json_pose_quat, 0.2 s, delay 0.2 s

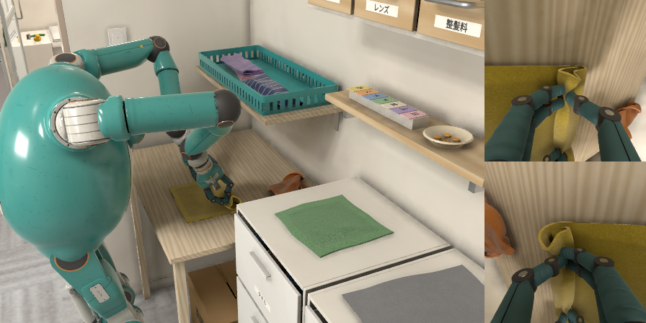R 429 -45 31, 45 6 -89, -89 0 -45, 0, tips 0 -4 142, 12 1 143, -12 8 146. L 433 110 32, 45 -6 -89, 89 0 45, 0, tips 0 9 144, 12 -8 145, -12 -8 145. Base. Camera -68 -1414 868, 34 83 -43, 92 -39 -3
{"right": {"position": [0.429, -0.045, 0.031], "rotation": [0.186, -0.691, 0.683, -0.144], "gripper": 0.000, "thumb": [0.000, -0.004, 0.142], "index": [0.012, 0.001, 0.143], "middle": [-0.012, 0.008, 0.146]}, "left": {"position": [0.433, 0.110, 0.032], "rotation": [0.185, 0.691, 0.684, 0.141], "gripper": 0.000, "thumb": [0.000, 0.009, 0.144], "index": [0.012, -0.008, 0.145], "middle": [-0.012, -0.008, 0.145]}, "base": [0.000, 0.000, 0.000]}

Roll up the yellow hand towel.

{"right": {"position": [0.410, -0.045, 0.033], "rotation": [0.189, -0.690, 0.683, -0.147], "thumb": [0.000, 0.005, 0.138], "index": [0.012, -0.002, 0.142], "middle": [-0.012, -0.004, 0.141]}, "left": {"position": [0.413, 0.110, 0.034], "rotation": [0.189, 0.691, 0.682, 0.145], "thumb": [0.000, -0.003, 0.138], "index": [0.012, 0.001, 0.141], "middle": [-0.012, 0.000, 0.142]}}
